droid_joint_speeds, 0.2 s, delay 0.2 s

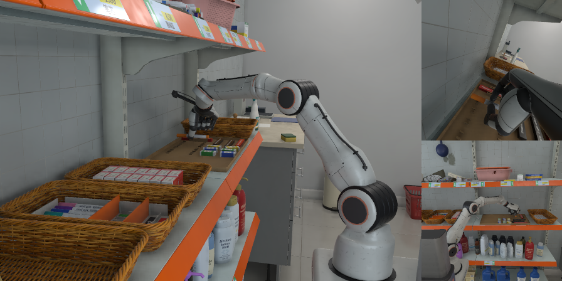R joints 36 36 60 -53 51 62, 690 -567 34, 31 -19 -93, 2 -98 21, 0, tips 24 51 155, 26 80 157, 9 62 91, -14 58 81, -31 59 74. Torso joints 404. Base. Camera 227 1095 357, 22 -96 -19, -97 -23 1

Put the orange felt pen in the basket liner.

[-0.28, -0.42, 0.51, -0.16, 0.12, 0.28, 1.00, 0.000, 0.000, 0.000, 0.000, 0.000, 0.000, 0.000, 0.000, 0.000, 0.000, 0.000, 0.000, 0.000, 0.000, 0.000, 0.000, 0.000, 0.000, 0.00]
